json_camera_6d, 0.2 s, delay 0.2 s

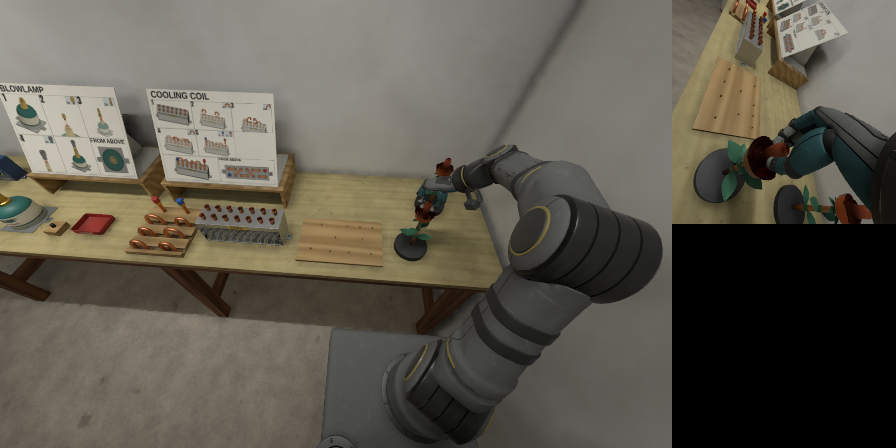R 255 -51 688, 1 61 79, -77 -50 40, 15, tips 12 24 104, 19 52 105, 5 51 105. Camera 731, 0 -61 -79
{"arm": {"position": [0.255, -0.051, 0.688], "rotation": [-0.639, 0.611, -0.467, -0.769, -0.501, 0.397], "gripper": 0.015, "thumb": [0.012, 0.024, 0.104], "index": [0.019, 0.052, 0.105], "middle": [0.005, 0.051, 0.105]}}

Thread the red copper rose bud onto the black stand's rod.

{"arm": {"position": [0.254, -0.050, 0.688], "rotation": [-0.999, 0.033, -0.021, -0.039, -0.789, 0.613], "gripper": 0.000, "thumb": [0.014, 0.036, 0.102], "index": [0.018, 0.048, 0.104], "middle": [0.005, 0.047, 0.104]}}
